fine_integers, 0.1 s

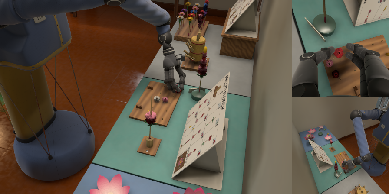R 842 110 48, 46 -36 -81, -31 -92 23, 32, tips 0 -28 176, 15 26 178, -15 27 178. Camera 1182 -1127 981, -31 72 -62, 92 40 1
84197,10964,4791,27050,-3459,7543,3169,0,-2766,17643,1517,2634,17808,-1517,2671,17820

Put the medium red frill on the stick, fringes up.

84151,10958,4157,27045,-3455,7566,3181,0,-2793,17651,1517,2673,17819,-1517,2648,17833
